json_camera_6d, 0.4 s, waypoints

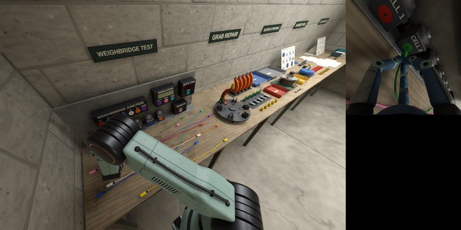R -388 198 765, -40 -27 88, 70 -71 10, 3, tips 0 -11 147, 6 4 145, -8 7 147. Base. Camera 1567, 0 -72 -69
{"arm": {"position": [-0.388, 0.198, 0.765], "rotation": [-0.596, -0.652, -0.469, 0.696, -0.710, 0.102], "gripper": 0.003, "thumb": [0.000, -0.011, 0.147], "index": [0.006, 0.004, 0.145], "middle": [-0.008, 0.007, 0.147]}, "base": [0.000, 0.000, 0.000]}

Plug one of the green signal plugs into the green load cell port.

{"arm": {"position": [-0.396, 0.188, 0.775], "rotation": [-0.594, -0.652, -0.470, 0.699, -0.708, 0.098], "gripper": 0.000, "thumb": [0.000, -0.008, 0.144], "index": [0.004, 0.003, 0.144], "middle": [-0.005, 0.003, 0.144]}, "base": [-0.001, 0.000, 0.000]}
